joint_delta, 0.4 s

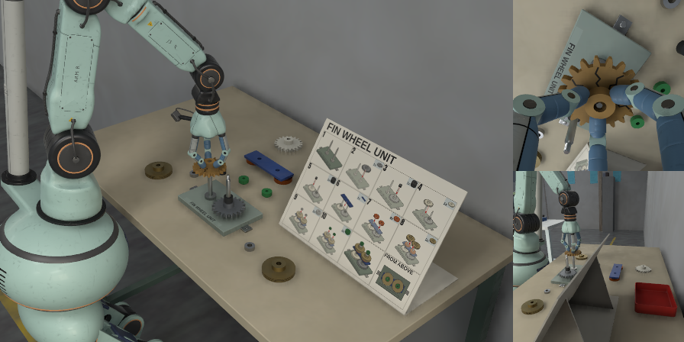R joints 17 -2 132 4 42 -21, 293 -93 982, 0 0 -100, 100 0 0, 24, tips 0 -18 146, 18 11 146, -18 9 146. Torso joints 254. Base. Camera -530 -1317 1883, 53 66 -54, 78 -62 1

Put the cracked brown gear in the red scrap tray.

R489486416492598522485t500516492i482490490m520489489 B500500500
